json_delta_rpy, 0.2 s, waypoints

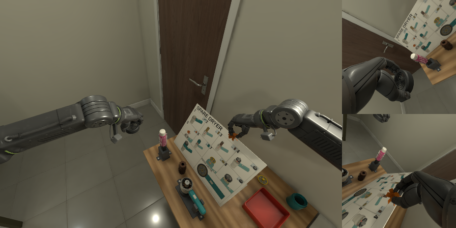R 482 -254 318, 0 0 -100, 74 67 0, 9, tips 13 27 105, 20 49 105, 5 49 105, -8 35 47, -18 35 43. L 501 160 342, 24 23 -94, -69 73 0, 52, tips 12 -7 104, 20 -71 106, 5 -72 105, -8 -36 47, -18 -35 42. Base. Camera 136 0 759, 72 1 -69, 1 -100 0

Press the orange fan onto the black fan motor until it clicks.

{"right": {"position": {"x": -32.3, "y": 58.6, "z": -9.6}, "rotation": {"roll": 0.5, "pitch": 0.5, "yaw": 6.0}, "grip": 0.00, "thumb": {"thumb_x": 0.9, "thumb_y": 8.8, "thumb_z": -2.3}, "index": {"index_x": -0.9, "index_y": -4.7, "index_z": -1.7}, "middle": {"middle_x": -0.1, "middle_y": -3.8, "middle_z": -1.7}, "ring": {"ring_x": -0.1, "ring_y": 0.1, "ring_z": -0.3}, "little": {"little_x": 0.3, "little_y": -0.2, "little_z": 0.3}}, "left": {"position": {"x": 0.1, "y": 0.0, "z": 0.0}, "grip": 0.47, "thumb": {"thumb_x": 0.2, "thumb_y": -20.1, "thumb_z": -2.0}, "index": {"index_x": -0.8, "index_y": 9.2, "index_z": -1.0}, "middle": {"middle_x": -0.2, "middle_y": 10.4, "middle_z": -2.2}, "ring": {"ring_x": -0.1, "ring_y": -0.2, "ring_z": 0.0}, "little": {"little_x": 0.3, "little_y": 0.0, "little_z": -0.1}}, "base": {"forward": 0.0, "left": -0.2, "turn_left": 0.0}}
